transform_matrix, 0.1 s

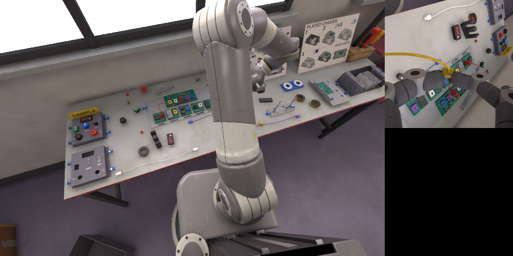R 469 -70 259, -15 69 -71, 23 72 65, 7, tips 0 -18 158, 30 94 176, 0 13 161, -30 94 176. Base. Camera 5 148 852, 49 -7 -87, -13 -99 0
matrix: -0.962 0.232 -0.147 0.469 0.069 0.722 0.689 -0.070 0.266 0.652 -0.710 0.259; gripper: 0.007; thumb: 0.000 -0.018 0.158; index: 0.030 0.094 0.176; middle: 0.000 0.013 0.161; ring: -0.030 0.094 0.176
base: 0.000 0.000 0.000

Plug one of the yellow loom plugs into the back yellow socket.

matrix: -0.870 0.471 -0.148 0.474 0.247 0.675 0.695 -0.041 0.427 0.568 -0.703 0.266; gripper: 0.000; thumb: 0.000 0.000 0.146; index: 0.030 0.095 0.176; middle: 0.000 -0.015 0.141
